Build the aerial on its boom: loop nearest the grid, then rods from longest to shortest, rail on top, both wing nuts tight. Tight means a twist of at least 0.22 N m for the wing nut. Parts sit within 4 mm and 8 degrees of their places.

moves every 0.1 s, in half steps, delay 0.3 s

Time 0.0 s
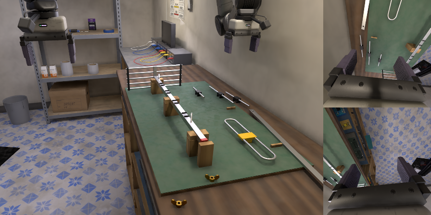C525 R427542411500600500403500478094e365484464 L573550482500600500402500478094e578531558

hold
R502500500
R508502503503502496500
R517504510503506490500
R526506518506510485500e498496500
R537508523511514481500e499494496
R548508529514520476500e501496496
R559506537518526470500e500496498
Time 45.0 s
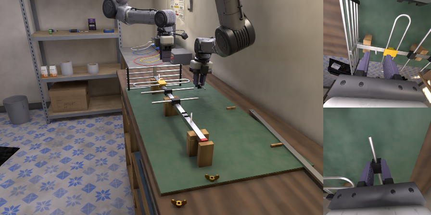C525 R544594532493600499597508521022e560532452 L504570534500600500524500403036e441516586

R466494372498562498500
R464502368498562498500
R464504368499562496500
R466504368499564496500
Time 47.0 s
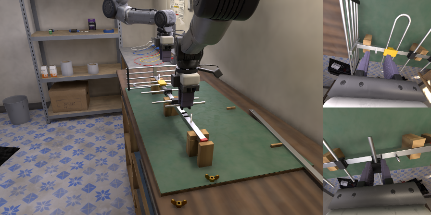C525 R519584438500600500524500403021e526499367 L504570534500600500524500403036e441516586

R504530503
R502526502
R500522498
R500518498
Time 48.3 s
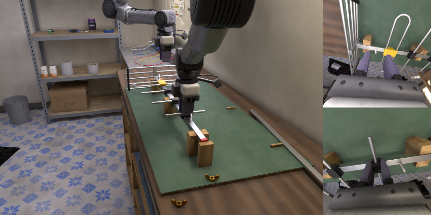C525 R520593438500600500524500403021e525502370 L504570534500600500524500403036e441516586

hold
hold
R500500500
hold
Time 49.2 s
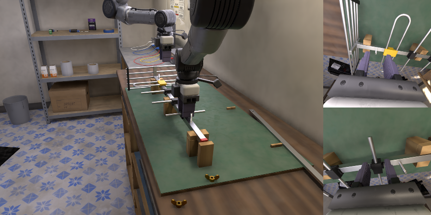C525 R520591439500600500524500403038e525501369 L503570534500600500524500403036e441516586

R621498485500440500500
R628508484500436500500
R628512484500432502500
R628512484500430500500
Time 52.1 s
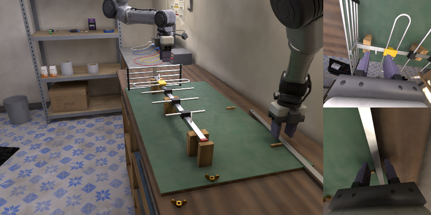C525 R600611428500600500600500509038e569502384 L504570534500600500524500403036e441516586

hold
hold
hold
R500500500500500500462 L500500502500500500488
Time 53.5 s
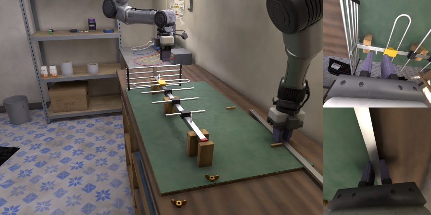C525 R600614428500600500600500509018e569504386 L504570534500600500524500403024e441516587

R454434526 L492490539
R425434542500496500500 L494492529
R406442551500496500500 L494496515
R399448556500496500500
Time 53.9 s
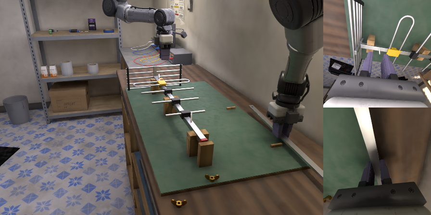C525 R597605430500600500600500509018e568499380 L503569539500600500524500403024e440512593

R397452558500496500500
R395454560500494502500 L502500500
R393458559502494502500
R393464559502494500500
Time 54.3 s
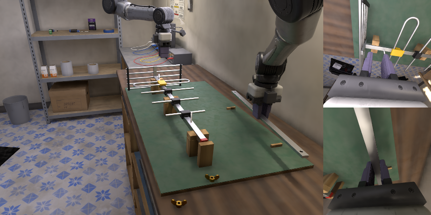C525 R578593440501600499599499512018e563499377 L502568542500600500524500403024e440511595

R392474561500494500500
R388482565e468556540
R388492563500496500500
R388496561500494500500
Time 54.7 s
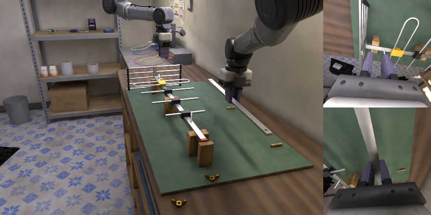C525 R556585453500600500599500516018e557506380 L502568542500600500524500403024e440511595

R388500563500494502500
R394500562500496502500
R405500555502496500500
R421500543
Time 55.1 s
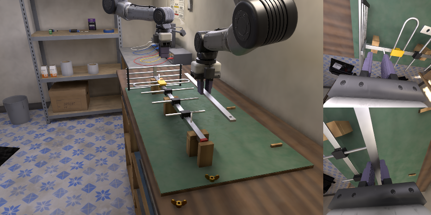C525 R532583466500600499598500520018e547519390 L502568542500600500524500403024e440511595

R443500528500498500500 L500500500
R467500518
R485500508
R493500503
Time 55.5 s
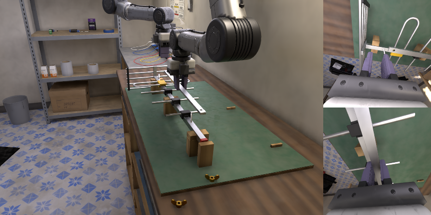C525 R514583477500600500598500522018e537527400 L502568542500600500524500403024e440511595

hold
hold
hold
R496504499500498500500
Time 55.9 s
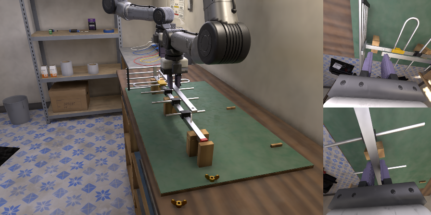C525 R511584478500600499597500522018e536528401 L502568542500600500524500403024e440511595

R490508499500496500500
R490508501
R496508501
R500510500
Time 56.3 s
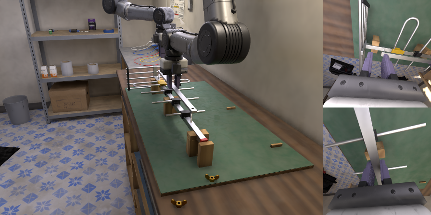C525 R510584478500600499597500524018e535528402 L502568543500600500524500403024e440511595

R500510498
R500512498
R500514500
R500516500
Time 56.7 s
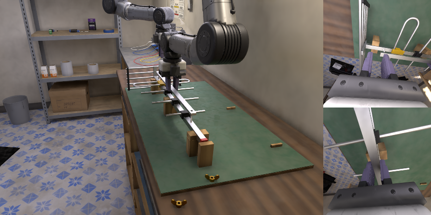C525 R509586478500600500597500524018e535528402 L502568543500600500524500403024e440511595

R500516500
R500514500
R500512500
hold
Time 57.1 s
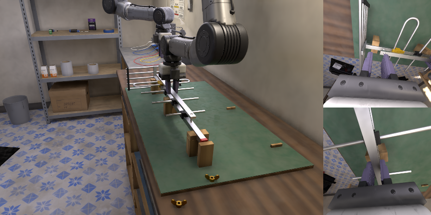C525 R509590478500600499597500524018e535528402 L502568543500600500524500403024e440511595

hold
R500506498500500500517
hold
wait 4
R502494500
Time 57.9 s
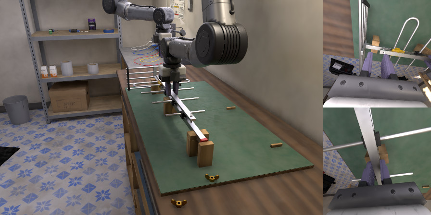C525 R509591478500600500597500524021e535528402 L502568543500600500524500403024e440511595

R503474494e511498495
R505456482500496500500
R514454447500486498500
R521464412501476496500
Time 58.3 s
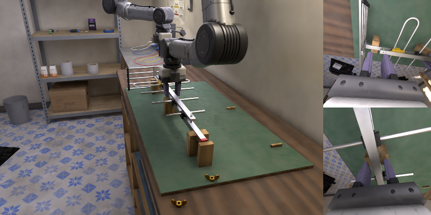C525 R509591478500600500597500524035e536528402 L502568543500600500524500403024e440511595

R529480385501468494500
R530494375503464494500
R531500371503462494500
R531502369503462494500
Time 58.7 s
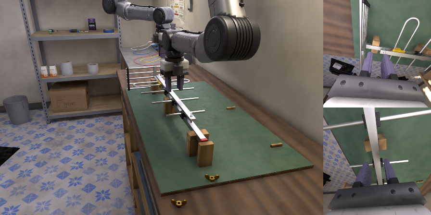C525 R512582465502600500594498535035e542518388 L502568543500600500524500403024e440511595

R531502371503460496500e533390424
R530502373505458497500e527390435
R532502373505458495500e518392442
R529502371505460497500
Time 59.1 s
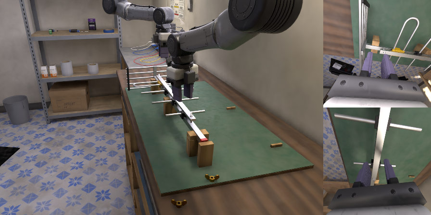C525 R519582438505600503580494559035e549497369 L502568543500600500524500403024e440511595

R529502371505460497500
R531502371505460497500
R528508373505460497500
R527520379506462499500
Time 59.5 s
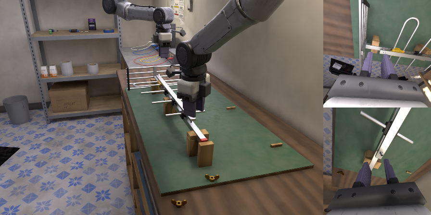C525 R525582412506599509559489580035e551475359 L502568543500600500524500403024e440511595

R522544404506468499500
R516564432504472499500
R506564469502480498500
R501550490500488500500
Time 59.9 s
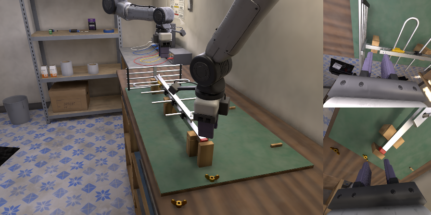C525 R531586386505599514534485593035e550466355 L502568542500600500524500403024e440511595

R500528500500494500500
R502514500
R500504500
hold
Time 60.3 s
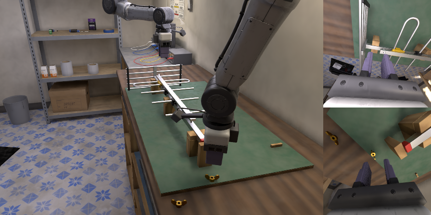C525 R532597380503599517522483596035e550474358 L502568543500600500524500403024e440511595

hold
hold
R500520500500490500490
R498540500500482500500
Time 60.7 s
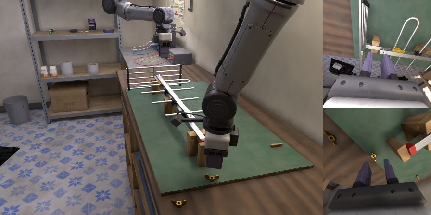C525 R532598380504599517521483596035e550474358 L502568543500600500524500403024e440511595

R498550500500482500500
R498546498500488500500e499542518
R498536498
R500526500
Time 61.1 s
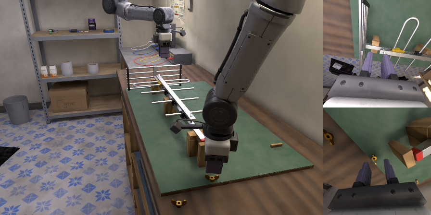C525 R532605380502599517512483598027e549480360 L502568543500600500524500403024e440511595

R500514500
R500506498
hold
hold
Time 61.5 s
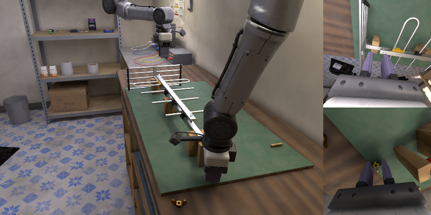C525 R532611380502598517510483598025e549486362 L502568543500600500524500403024e440511595

R500500500500500500476
hold
hold
hold
hold
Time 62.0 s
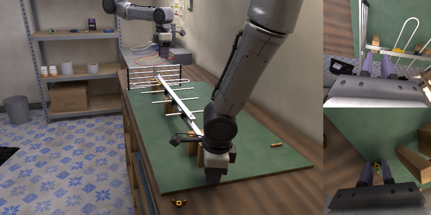C525 R532611380502598517510483598025e549486362 L502568543500600500524500403024e440511595

hold
R499498504 L499500504
R500476502 L495500523
R500448502 L487502547
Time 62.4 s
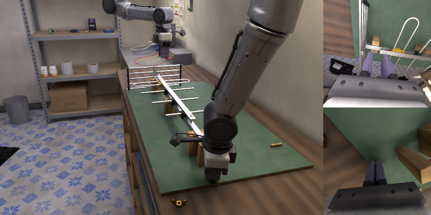C525 R532611379502599517510483598003e549486362 L502568542500600500524500403024e440511595

R501420508 L480506572
R501404524 L475508589e501426589
R502402555500500500500 L474508597e509418594
R502414583498500500500 L475508593e512420585
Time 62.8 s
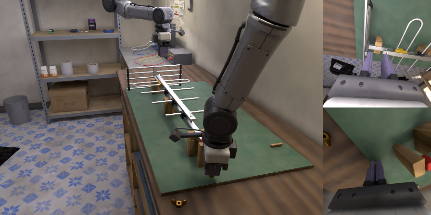C525 R532603380502599517510483598003e551477359 L500568549500600500524500403024e439505603

R503436607 L480506572e511436562
R501454619498500502500 L487502549e512454542
R502464626496500501500 L494502525
R500470627496498499500 L496502512
